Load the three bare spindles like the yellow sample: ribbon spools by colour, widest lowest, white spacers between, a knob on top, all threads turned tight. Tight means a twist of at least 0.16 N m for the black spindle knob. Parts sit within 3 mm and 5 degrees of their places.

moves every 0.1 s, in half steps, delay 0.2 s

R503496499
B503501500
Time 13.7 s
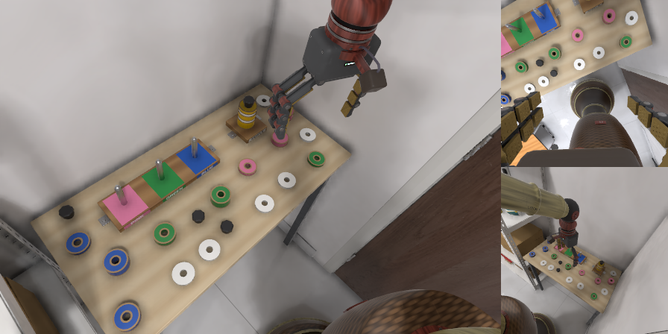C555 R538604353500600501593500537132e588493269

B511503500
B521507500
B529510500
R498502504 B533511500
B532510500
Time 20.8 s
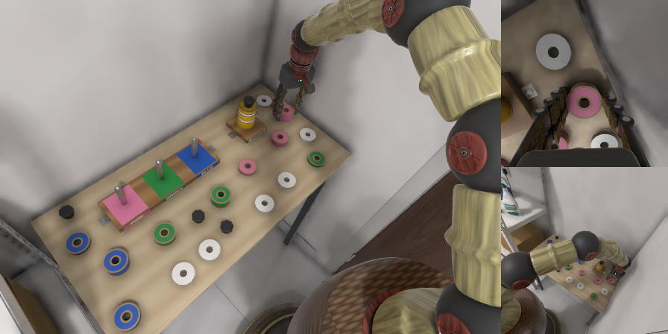C555 R550690442500600500593500537054e568553361

hold
hold
R499482493
R497462486
R490436472
R483420456500498500500
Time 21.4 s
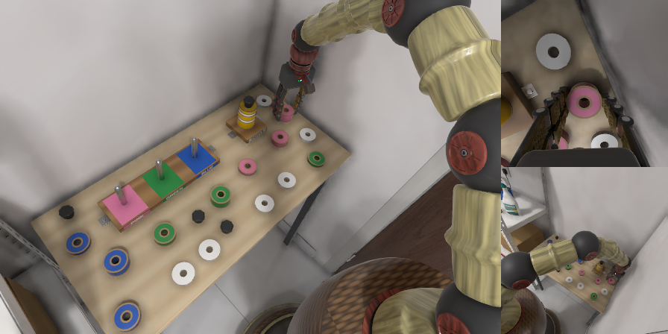C555 R550688441500600500593500537054e568551360

R469412444500496500500
R457412437
R445424429498496499500
R436436426
R428452423498496499500
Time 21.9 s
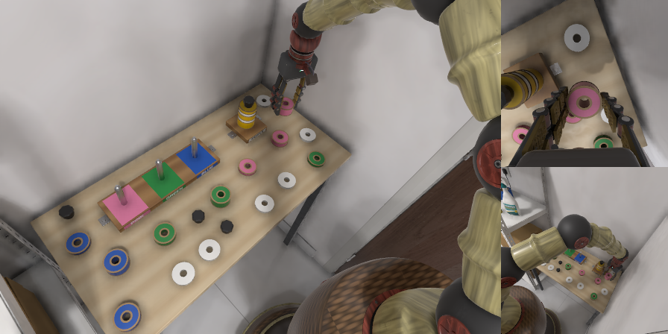C555 R543669429500600501592500539054e565532346

R423460425498496499500
R417472424497496501500
R414480425497496501500
R411488426497496501500
R410492430499496502500
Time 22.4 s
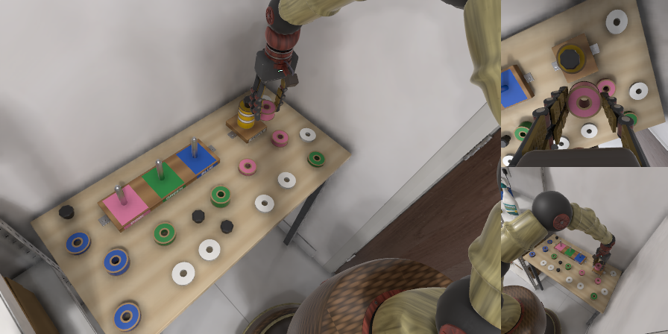C555 R523659410500600501591499542054e556523333

R409498432499496502500
R409500432499494502500
R408500434
R408502436499496502500
R407502438499496502500
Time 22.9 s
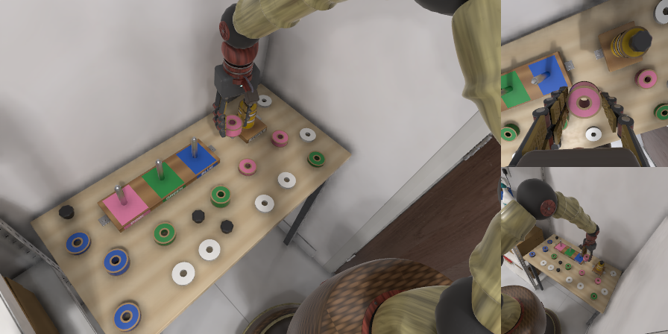C555 R499658392501600500589499546054e545521325

R407500438499496502500
R405500437499496502500
R407500438499496502500
R407500438499496502500
R407496438499496502500
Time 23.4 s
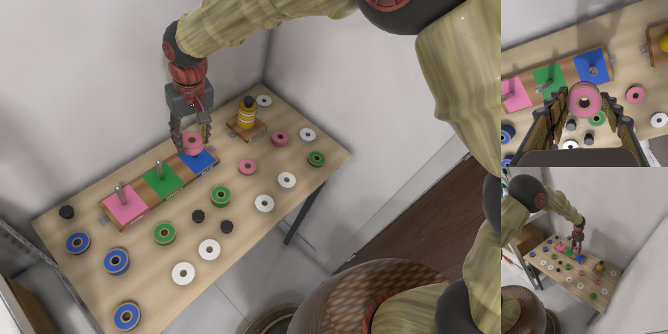C555 R475660376501600500587499549054e532524318

R408498434500496500500
R408498434499496502500
R417502435499496502500
R425502441499496502500
R444502453499496502500
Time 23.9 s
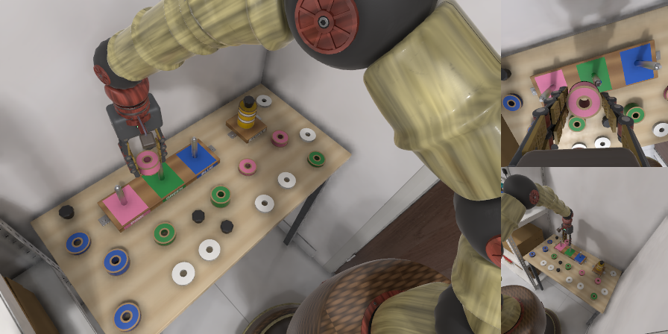C555 R450660360501600500586499552054e520529311

R461500469
R485498485499498502500
hold
R503496499
hold
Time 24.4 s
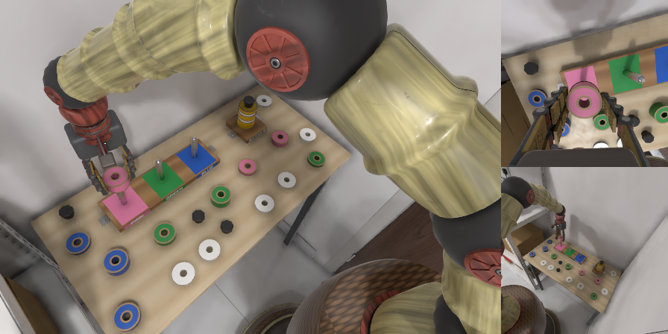C555 R439661351500600500584500554054e515531308

hold
hold
R504496500
R506498500
hold
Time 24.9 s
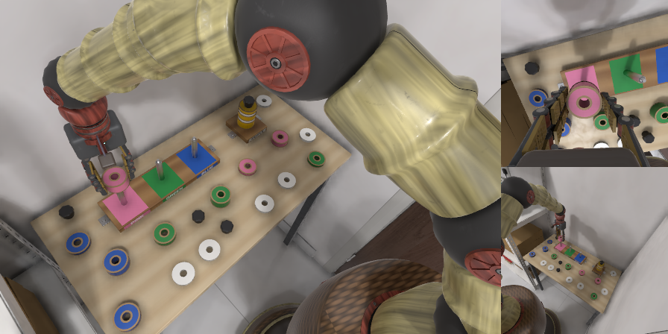C555 R439661351500600500584500554054e515531308

hold
hold
R498500495
R495506491
R497514492
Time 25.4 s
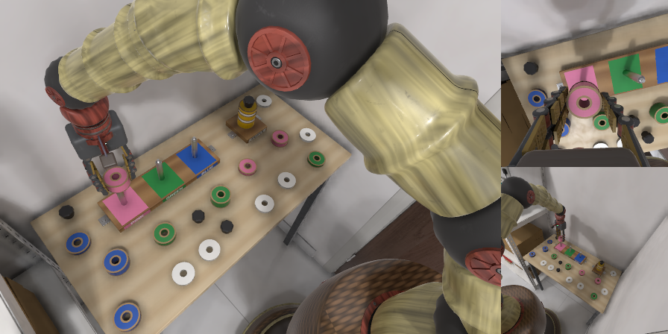C555 R439662351500600500584500554054e515532308

R502520496
R503522497
R504526500
R503538499
R503554499
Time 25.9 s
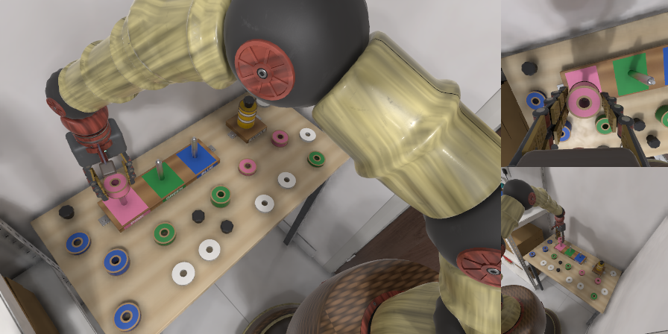C555 R438668350500600500584500554054e513535308

R503562499
R503560499
R503546499
R503530499501500503514
hold
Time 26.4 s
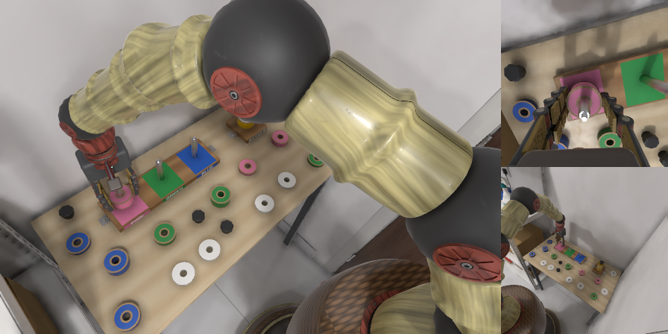C555 R438683350501600500584500554054e508543311

R504500500
hold
hold
hold
hold
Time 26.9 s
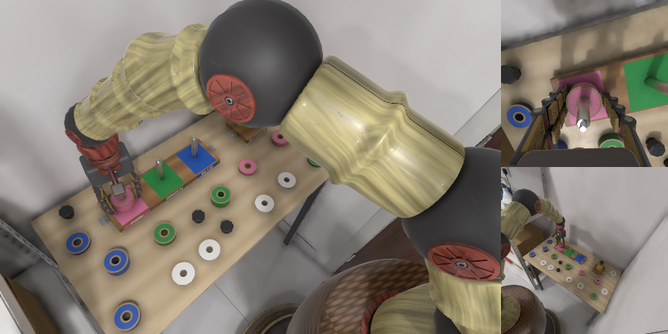C555 R438685350500600500584500554066e508544311

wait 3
R511494485
R521490470500500500497
R540482450
R559476436
R574472427
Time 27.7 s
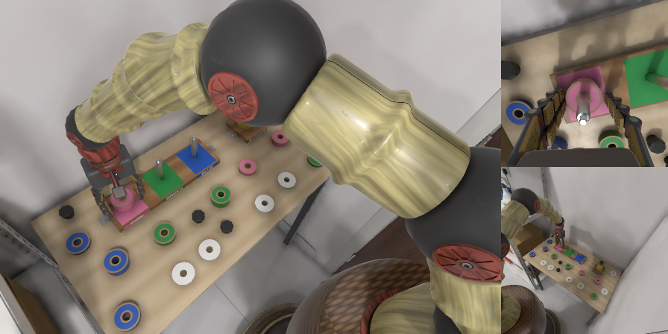C555 R441684346500600500584500554068e510540308

R581470425
R583470426
R583472426
R583480424499500497500
R585486425
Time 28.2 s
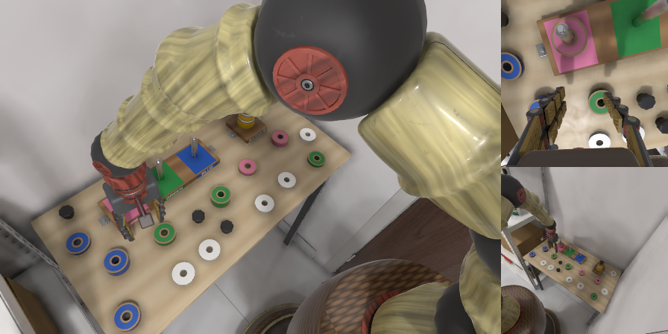C555 R460678328499600501584501554065e522525298

R580500427
R572512437
R551524456
R529524477
R512516492
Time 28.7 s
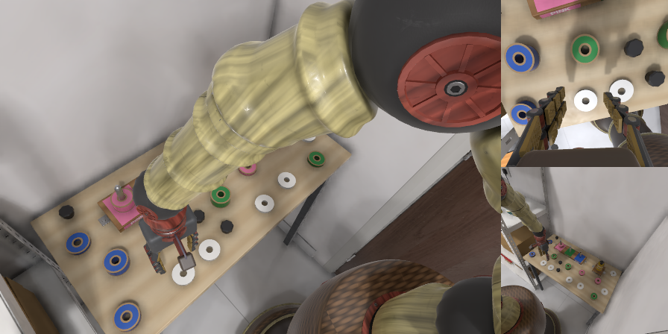C555 R479678310500600501584500554065e530519290

hold
hold
hold
hold
R498506495
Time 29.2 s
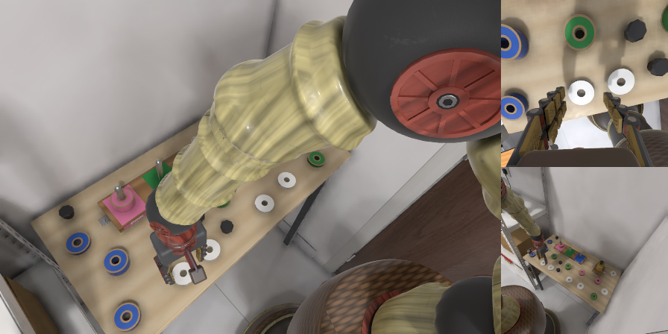C555 R481681309500600500584500554065e529520290

R497516492
R497528492
R498536495
R500534496
R502524496
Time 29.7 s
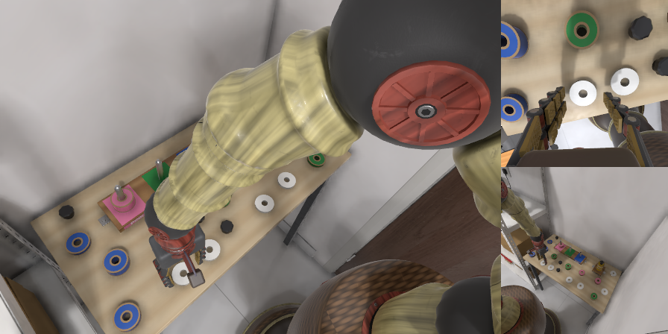C555 R480685308500600500584500554065e525524291

R503510499
hold
hold
R503496499500500500474
hold
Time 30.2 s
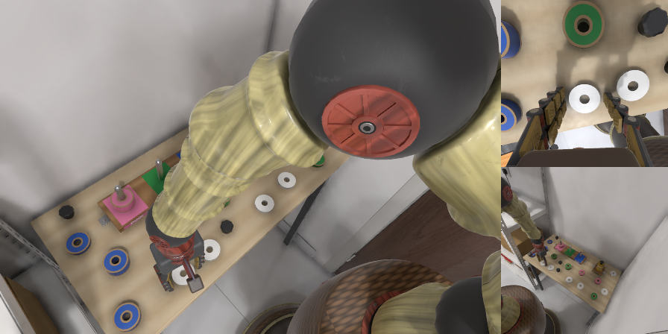C555 R480690307500600500584500554065e523526291

hold
hold
hold
hold
hold
hold
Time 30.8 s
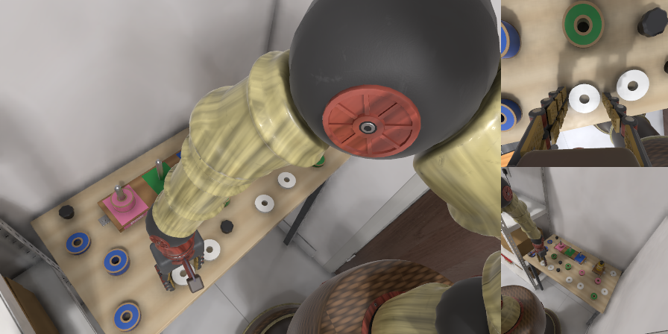C555 R480690307500600500584500554053e523526291

hold
hold
hold
hold
R497484503
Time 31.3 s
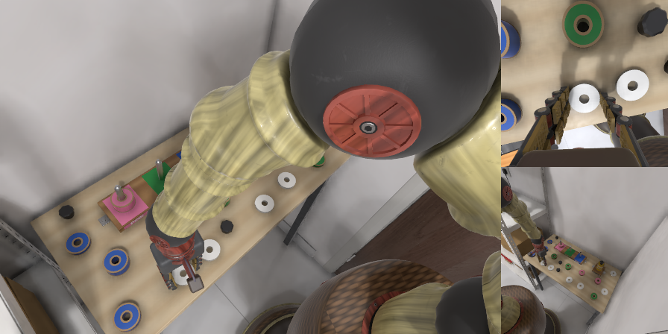C555 R480690307500600500584500554050e523526291

R492468508
R477450523
R466440536
R451436551
R445438559
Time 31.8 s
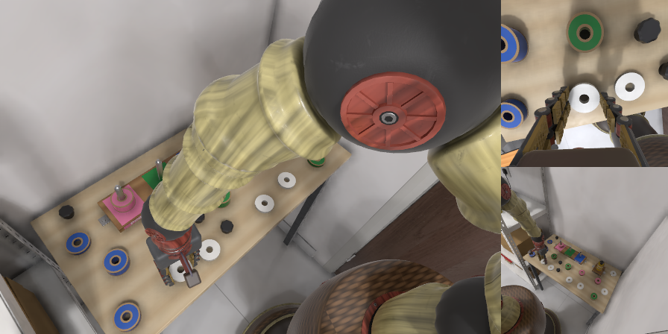C555 R477684311500600500584500554050e526522292

R438440565
R436442566
R436448566
R435452568
R434454570
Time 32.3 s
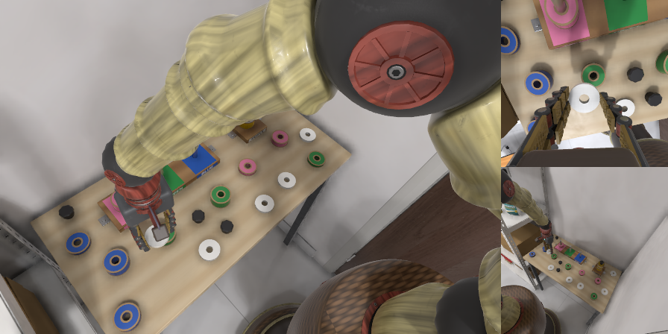C555 R461669326501600499584500554050e524521297

R432460569
R436476566501500503500
R442492562
R457502547
R470504531
